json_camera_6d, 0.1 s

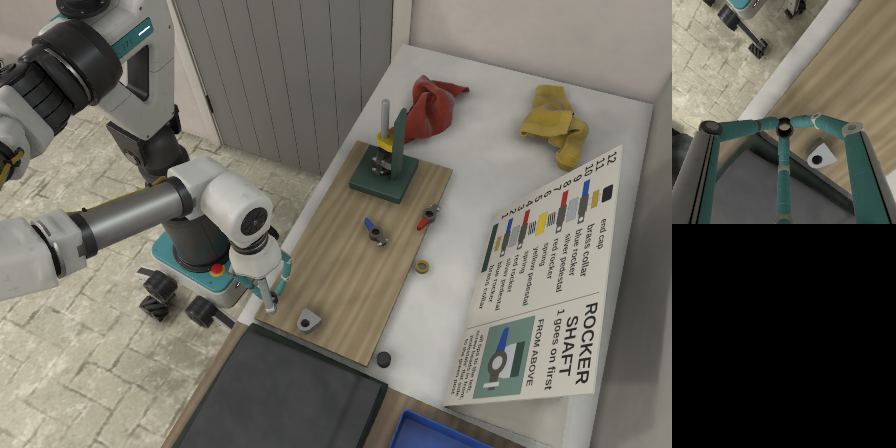R -124 138 986, 5 56 83, 96 19 -19, 17, tips 0 -14 199, 13 8 199, -14 8 199. Camera 937, -5 -56 -83
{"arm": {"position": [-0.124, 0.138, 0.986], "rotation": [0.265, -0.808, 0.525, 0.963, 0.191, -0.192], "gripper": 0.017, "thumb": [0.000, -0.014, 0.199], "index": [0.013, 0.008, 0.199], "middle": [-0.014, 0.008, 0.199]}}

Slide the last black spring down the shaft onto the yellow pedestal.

{"arm": {"position": [-0.105, 0.087, 0.961], "rotation": [0.278, -0.807, 0.522, 0.959, 0.202, -0.198], "gripper": 0.002, "thumb": [0.000, -0.004, 0.196], "index": [-0.001, 0.000, 0.194], "middle": [0.000, -0.001, 0.194]}}
